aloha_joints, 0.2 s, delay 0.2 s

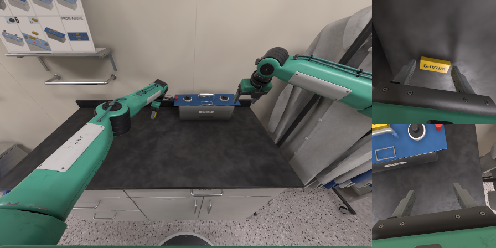R joints 103 52 -90 102 82 -84 50, 660 -280 224, 40 1 -92, 1 -100 0, 80. L joints 86 3 -101 21 79 -88 -70, 830 223 20, 1 35 -94, -100 0 -1, 75. Torso joints 586. Base. Head 0 41. Camera 141 -1 534, 75 0 -66, 0 -100 0
[1.503, 0.046, -1.763, 0.375, 1.384, -1.545, -1.219, 0.68, 1.805, 0.903, -1.564, 1.780, 1.436, -1.459, 0.871, 0.73, 0.586, 0.000, 0.000, 0.000, 0.002, 0.720]

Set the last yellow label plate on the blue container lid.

[1.502, 0.045, -1.763, 0.370, 1.383, -1.547, -1.224, 0.63, 1.805, 0.902, -1.564, 1.780, 1.436, -1.459, 0.871, 0.73, 0.586, 0.000, 0.000, 0.000, 0.002, 0.720]
